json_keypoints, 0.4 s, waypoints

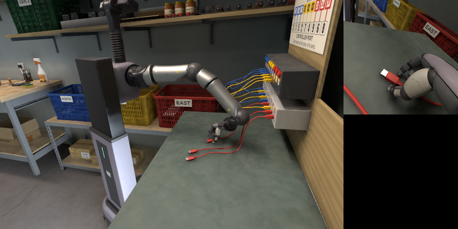R 169 -520 14, -32 26 -91, 48 87 8, 15, tips 13 20 104, 13 59 106, 5 37 62, -8 34 55. Base. Camera -558 -993 521, 65 66 -39, 69 -72 -7
{"arm": {"points": [207.4, -551.3, 123.2, 160.3, -535.7, 12.5, 177.3, -504.9, 15.3], "thumb": [12.7, 20.0, 104.2], "index": [12.8, 59.2, 105.6], "middle": [5.2, 36.6, 62.2], "ring": [-8.4, 33.7, 55.4]}, "base": [0.0, 0.0, 0.000]}

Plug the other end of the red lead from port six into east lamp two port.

{"arm": {"points": [205.9, -550.8, 120.1, 161.0, -531.3, 9.8, 173.6, -508.3, 11.8], "thumb": [12.7, 29.4, 105.0], "index": [12.8, 53.2, 105.6], "middle": [5.1, 36.6, 62.2], "ring": [-8.4, 33.7, 55.5]}, "base": [0.2, 0.0, 0.000]}
